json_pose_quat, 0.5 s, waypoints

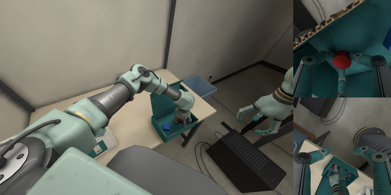R 507 -264 262, 0 0 -100, -86 51 0, 60, tips 0 -38 147, 33 19 147, -33 19 147. L 571 -2 22, 20 -5 -98, -78 60 -19, 40, tips 0 28 145, 24 -14 145, -24 -14 145. Base. Camera 100 32 678, 62 29 -73, 42 -91 0
{"right": {"position": [0.507, -0.264, 0.262], "rotation": [0.001, 0.496, -0.868, -0.001], "gripper": 0.060, "thumb": [0.000, -0.038, 0.147], "index": [0.033, 0.019, 0.147], "middle": [-0.033, 0.019, 0.147]}, "left": {"position": [0.571, -0.002, 0.022], "rotation": [0.078, -0.444, 0.890, -0.069], "gripper": 0.040, "thumb": [0.000, 0.028, 0.145], "index": [0.024, -0.014, 0.145], "middle": [-0.024, -0.014, 0.145]}, "base": [0.000, 0.000, 0.000]}

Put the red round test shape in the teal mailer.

{"right": {"position": [0.508, -0.264, 0.262], "index": [0.033, 0.019, 0.146]}, "left": {"position": [0.571, -0.002, 0.021], "gripper": 0.056, "thumb": [0.000, 0.038, 0.147], "index": [0.031, -0.019, 0.147], "middle": [-0.030, -0.019, 0.146]}}
